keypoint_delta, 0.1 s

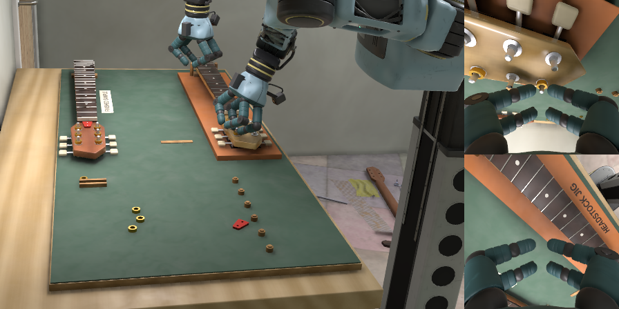R -63 472 1614, 0 100 0, 84 0 -54, 13, tips 19 -15 109, 19 15 109, -19 14 109, -19 -14 109. L 26 514 1295, -40 89 -21, 47 0 -88, 13, tips 19 15 109, 19 -15 109, -19 -13 108, -19 13 108. Base. Camera 574, 3 40 92, 100 -7 0

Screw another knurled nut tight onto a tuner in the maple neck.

R500500500504500498496500502t500500500i500500500m500500500r500500500 L493499508537500474512500465t500500500i500500500m500500500r500500500 B500500500
